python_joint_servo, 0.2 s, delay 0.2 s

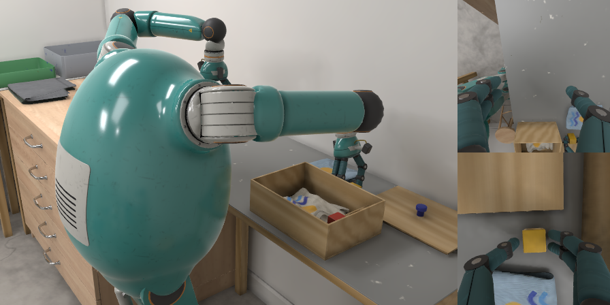R joints 86 31 -85 68 80 -87 -126, 537 -138 31, 1 -26 -96, -100 -2 0, 46, tips 0 -32 145, 12 31 147, -12 31 147. L joints 80 84 -61 129 -79 89 59, 340 263 197, 0 0 -100, 100 -8 0, 105, tips 0 62 146, 12 -60 147, -12 -61 147. Torso joints 487. Base. Camera -504 -937 677, 55 73 -40, 80 -60 1
right.servo_j([1.507, 0.547, -1.480, 1.180, 1.404, -1.515, -2.195])
right.gripper.move(0.046)
right.move_thumb(0.000, -0.032, 0.145)
right.move_index(0.012, 0.031, 0.147)
right.move_middle(-0.012, 0.031, 0.147)
left.servo_j([1.399, 1.471, -1.070, 2.250, -1.378, 1.560, 1.030])
left.gripper.move(0.105)
left.move_thumb(0.000, 0.062, 0.146)
left.move_index(0.012, -0.060, 0.147)
left.move_middle(-0.012, -0.061, 0.147)
torso.move(0.487)
base.move(0.000, 0.000, 0.000)

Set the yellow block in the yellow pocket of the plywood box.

right.servo_j([1.501, 0.549, -1.482, 1.180, 1.399, -1.509, -2.196])
right.gripper.move(0.038)
right.move_thumb(0.000, -0.028, 0.145)
right.move_index(0.012, 0.026, 0.147)
right.move_middle(-0.012, 0.026, 0.147)
left.gripper.move(0.106)
left.move_index(0.012, -0.061, 0.147)
left.move_middle(-0.012, -0.060, 0.147)
